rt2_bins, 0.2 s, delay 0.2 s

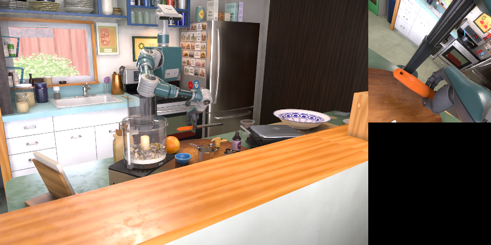R 373 -114 120, -1 1 -100, -94 35 1, 23, tips 15 27 124, 24 65 125, 6 65 125, -10 43 56, -22 41 51. Base. Camera 1339 -1437 612, -59 76 -27, 79 61 1

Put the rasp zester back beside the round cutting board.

0 128 128 128 128 128 128 232 128 128 128 128 128 128 128 128 128 128 128 128 128 128 128 128 128 128
